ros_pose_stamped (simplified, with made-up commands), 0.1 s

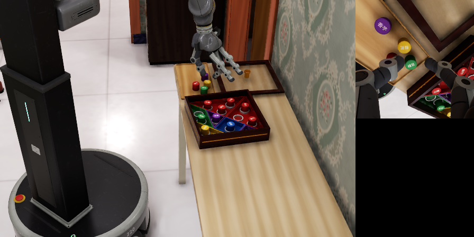R 459 -343 770, 0 -16 -99, 1 -99 16, 34, tips 0 -30 176, 30 125 157, 0 28 178, -30 124 157. Base. Camera -956 -1279 1814, 63 49 -60, 61 -79 0
pose: {position: {x: 0.4591, y: -0.3428, z: 0.7701}, orientation: {x: 0.997, y: 0.007, z: 0.001, w: 0.078}}
gripper: {position: 0.0345}
thumb: {thumb_x: 0.0000, thumb_y: -0.0300, thumb_z: 0.1760}
index: {index_x: 0.0303, index_y: 0.1248, index_z: 0.1568}
middle: {middle_x: 0.0000, middle_y: 0.0278, middle_z: 0.1782}
ring: {ring_x: -0.0303, ring_y: 0.1242, ring_z: 0.1572}
base: {forward: 0.0000, left: 0.0000, turn_left: 0.000}

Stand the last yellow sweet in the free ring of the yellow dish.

pose: {position: {x: 0.4703, y: -0.3297, z: 0.7590}, orientation: {x: 0.996, y: 0.041, z: 0.005, w: 0.074}}
gripper: {position: 0.0343}
thumb: {thumb_x: 0.0000, thumb_y: -0.0297, thumb_z: 0.1759}
index: {index_x: 0.0303, index_y: 0.1250, index_z: 0.1573}
middle: {middle_x: 0.0000, middle_y: 0.0279, middle_z: 0.1781}
ring: {ring_x: -0.0303, ring_y: 0.1243, ring_z: 0.1571}
